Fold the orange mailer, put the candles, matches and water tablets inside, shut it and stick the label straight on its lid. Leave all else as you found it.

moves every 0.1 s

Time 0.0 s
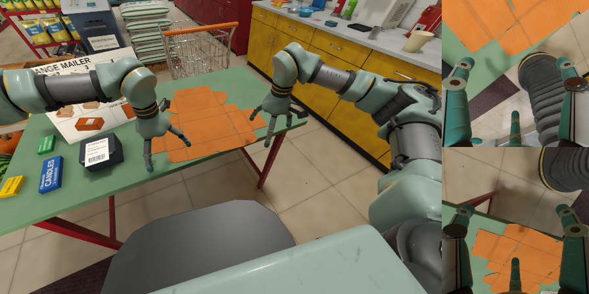C551 R546605359500600500403500475142t500418647i571541647m429541647e604554320 L453603333500600500597500525142t500582647i571459647m429459647e396536293

R500498499t500501500i499500500m501500500 L499499499t500499500i499501500m501500500
R513493503501495502500t500509500i492496500m508496500 L504500510503507499500t500491500i492505500m508505500
R535484509503486505500t500512500i490494500m510494500 L511501528506518497500t500488500i490506500m510506500
R555477515504479508500t500511500i491494500m509494500 L516502541509527495500t500489500i490505500m510506500
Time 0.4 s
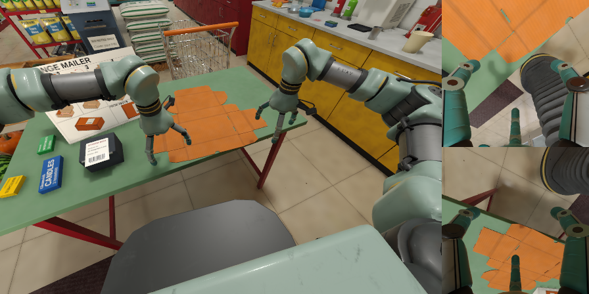C551 R554601361496600502406497465127t500429647i562536647m438536647e609553318 L456603339503600504599497512127t500572647i562464647m438464647e398536294

R563474517505477509500t500507499i491495499m509495499 L518502545510530495500t500492500i491505500m509505500
R564474517506476508500t500506500i491495500m509495500 L517502544511529496500t500494500i491505500m509505500
R562473516507476508500t500505500i491495500m509495500 L516503544512528497500t500495500i497502500m504502500
R547478512508476507500t500506500i490494500m510494500 L516503545513529498500t500495500i497502500m503502500
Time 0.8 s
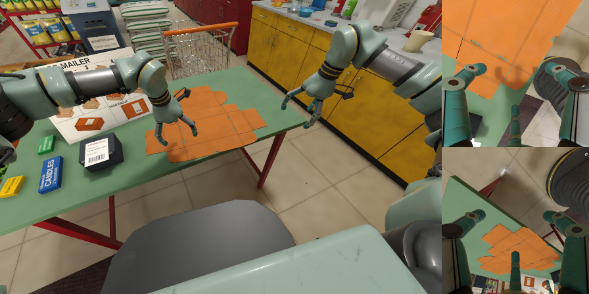C551 R576592368484598506422491438105t500437647i551530647m449530647e620548306 L462605357511598515596493474109t500563647i554469647m446469647e404539298

R523485506508476507500t500507500i490494500m510494500 L517503547514530498500t500501500i494503500m506503500
R491497497509476507500t500508500i490494500m510494500 L519502549515531499500t500490501i479512499m520512499
R463508489509477507500t500508500i490494500m510494500 L519503550516531500500t500498500i499500500m501500500
R444517483510477506500t500508500i490494500m510494500 L518505548517530501500t500499499i506497500m494497500
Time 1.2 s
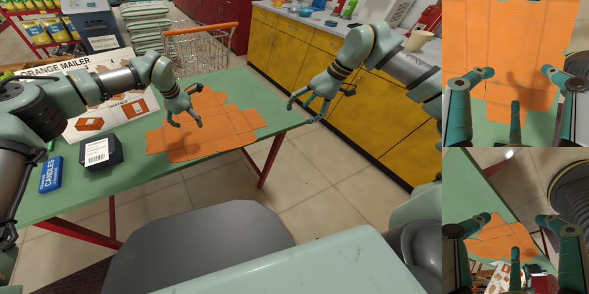C551 R572592367472596510445493417079t500446647i539522647m461522647e624549302 L469606376520594526578501438092t500558647i545474647m455474647e413543303

R436519480511478506500t500508500i490494500m510494500 L517509543517528502500
R435519480512478507500t500509500i489494500m511494500 L515514538516525503500
R436519480512478507500t500512500i495497500m505497500 L515519534515523503500
R436520480512478506500t500512500i495497500m505497500 L515529529513520503500
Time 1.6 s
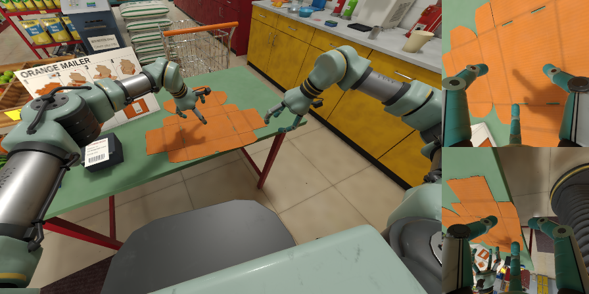C551 R548600361462591514472503404056t500459647i529517647m471517647e622555304 L476612391527589536554517418103t500560646i552470647m448470647e424551307

R436520480513478506500t500512500 L514539523511516502500
R438523482514479506500t500504499i493496498m507496498 L510536514507510501500
R441529485515479506500t500512496i483490493m517490493e481523515 L504520506504504501500
R450539491512484504500t500504499i496498499m504498499 L501505500
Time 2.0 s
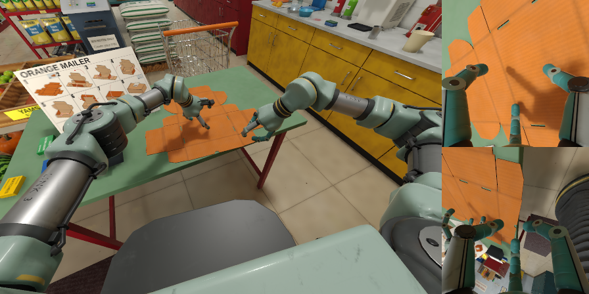C551 R528608355452586518494517402036t500469645i520512645m480512645e616563309 L479623396530587539544524413103t500560646i552470647m448470647e434561308

R460549498t500509498i493496497m507496497 L500499497501500500500
R474544502t500497502i510506503m490506503
R487526502i509505503m491505503
hold
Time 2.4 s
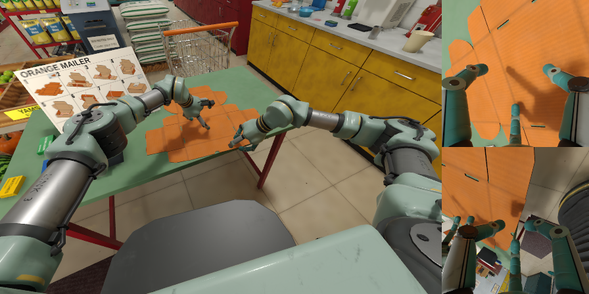C551 R517624355449584519502523403041t500471646i524514646m476514646e609572313 L479623396530587540544525414103t500560646i552470647m448470647e434561308

hold
hold
hold
hold
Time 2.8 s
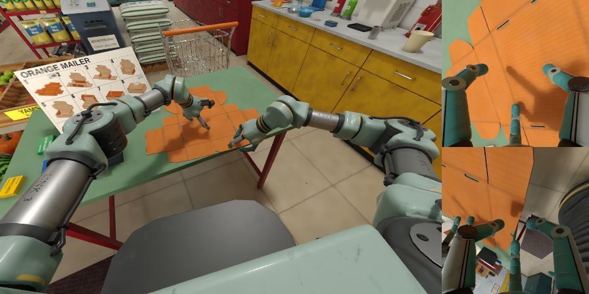C551 R517624356449584519501523403044t500470646i526515647m474515647e609572313 L479623396530587540544525414103t500560646i552470647m448470647e434561308

L499498498
R499497498 L499497496
L499496496
hold
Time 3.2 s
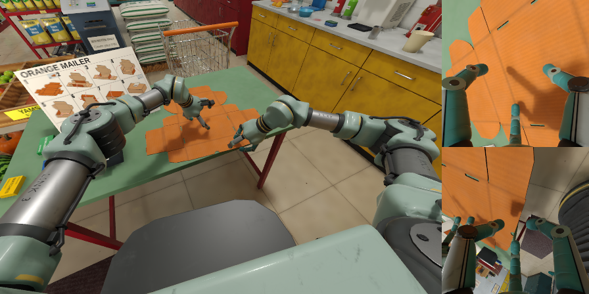C551 R517623355449584519501523403044t500470646i526515647m474515647e609572313 L479623396530587540544525414103t500560646i552470647m448470647e433561308

hold
hold
L499499497
L499501497
L499503497
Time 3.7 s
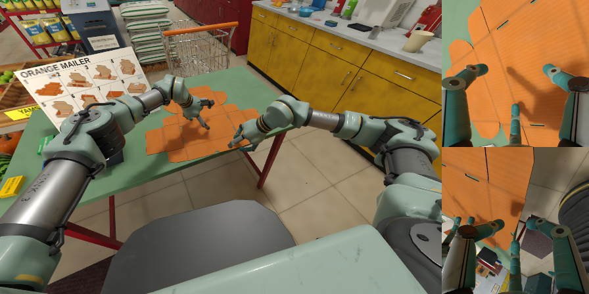C551 R517623355449584519501523403044t500470646i526515647m474515647e609572313 L479623396530587540544525414103t500560646i552470647m448470647e433561308

L499505498
L499505498
L499505498
L500504498
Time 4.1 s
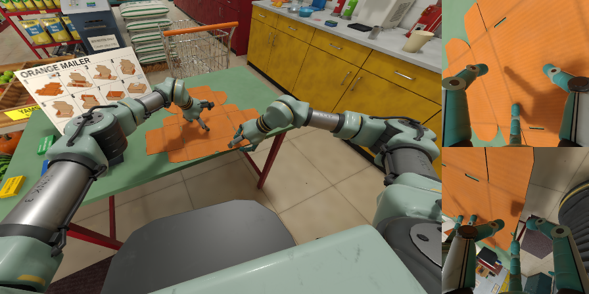C551 R517623355449584519501523403044t500470646i526515647m474515647e609572313 L479625396530587540544525414103t500560646i552470647m448470647e434562308

L500504498
L500505497
L499498497
hold
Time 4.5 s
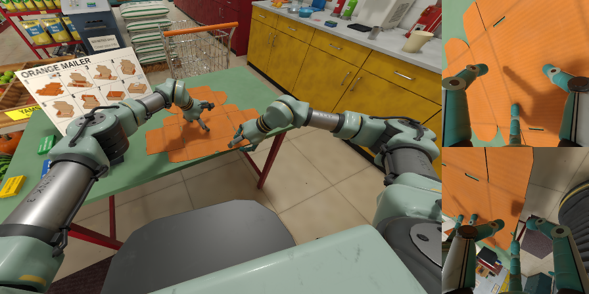C550 R517623356449584519501523403044t500470646i526515647m474515647e609572313 L479626396529587540544525414103t500560646i552470647m449470647e434563308

hold
L500498498
hold
hold
L500503497
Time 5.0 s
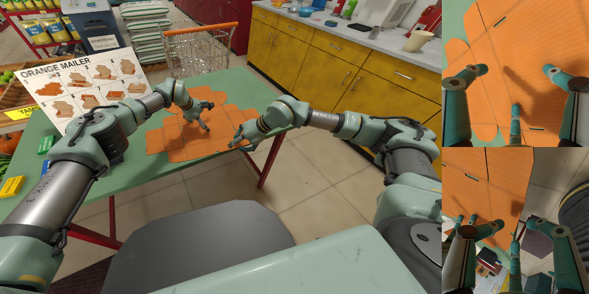C551 R517623355449584519501523403044t500470646i526515647m474515647e609572313 L479626396530587540544525414103t500560646i552470647m448470647e434563308

R499500499 L501507497
R499505501 L501511497
R498512505 L501513497
R497513508 L501514498m500501500
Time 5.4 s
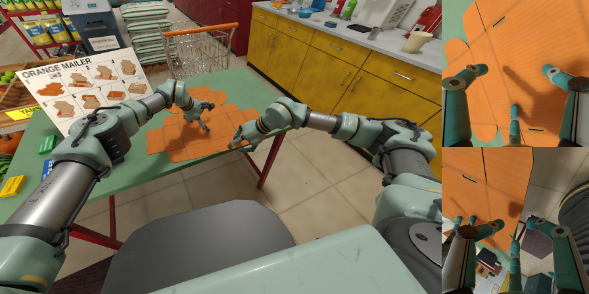C550 R516626357449584519501523403044t500470646i526515647m474515647e609573314 L479626397529587540544525414103t500558646i552470647m448468646e435563309

R496510510
R496504511 Lt500503501m500503501
R496501512 Lm499504501
R496496510 Lt500504501m499505501
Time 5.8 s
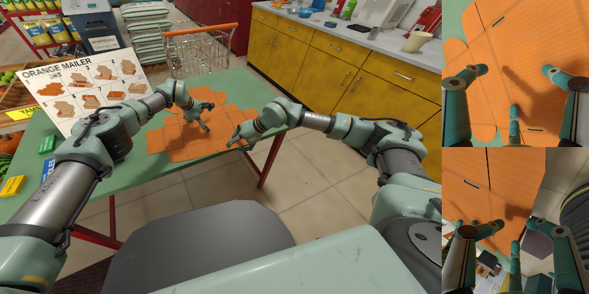C550 R515628361449584519501523403045t500470646i526516647m474515647e606575316 L479626397530587539544524414103t500558646i552470647m449467646e436563309

R497492507
R497487505 Lt500504501m499505502
R497483505 Lt500505501m499506502
R495480506i498495499
